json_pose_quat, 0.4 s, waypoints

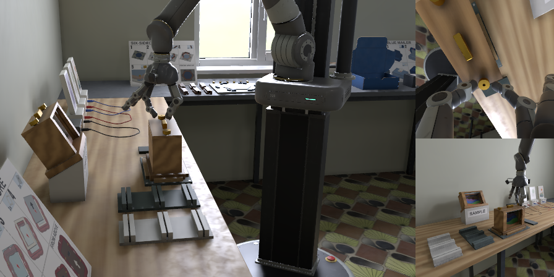R 263 -398 182, 0 -2 -100, 7 -100 2, 29, tips 0 -28 176, 30 122 159, 0 25 178, -30 124 157. Base. Camera 1735 382 596, -88 -36 -29, -39 92 2
{"arm": {"position": [0.263, -0.398, 0.182], "rotation": [0.012, 0.999, 0.037, -0.002], "gripper": 0.029, "thumb": [0.000, -0.028, 0.176], "index": [0.030, 0.122, 0.159], "middle": [0.000, 0.025, 0.178], "ring": [-0.030, 0.124, 0.157]}, "base": [0.000, 0.000, 0.000]}

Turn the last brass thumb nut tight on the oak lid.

{"arm": {"position": [0.263, -0.398, 0.181], "rotation": [0.010, 0.936, 0.351, 0.001], "thumb": [0.000, -0.027, 0.176], "index": [0.030, 0.124, 0.157], "ring": [-0.030, 0.123, 0.158]}}
